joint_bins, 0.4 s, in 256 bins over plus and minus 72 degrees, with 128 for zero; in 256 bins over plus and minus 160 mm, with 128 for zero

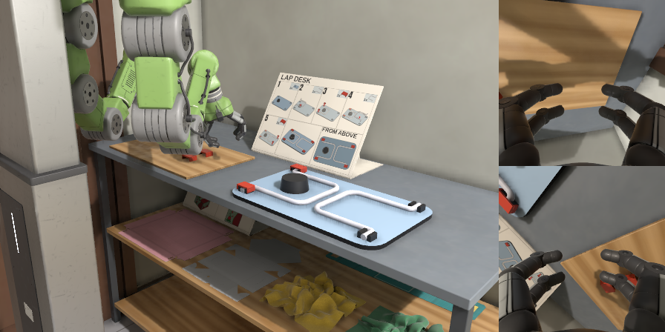R joints -40 -1 53 69 118 133 18, 498 78 100, 34 -1 -94, -79 54 -29, 52, tips 18 -34 133, 18 34 133, -18 34 134, -18 -34 134. L joints 33 -5 42 92 125 142 3, 469 448 109, 29 19 -94, -4 98 18, 52, tips 19 34 133, 18 -34 133, -18 -34 133, -18 34 133. Torso joints 671. Base. Camera -472 -1026 518, 66 68 -32, 72 -70 0

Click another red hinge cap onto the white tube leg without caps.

113 159 102 116 127 123 195 105 128 128 128 128 128 128 128 128 128 128 128 128 128 128 128 128 128 128 128 106 128 128 128 128 128 128 128 128 128 128 128 128 128 128 128 128
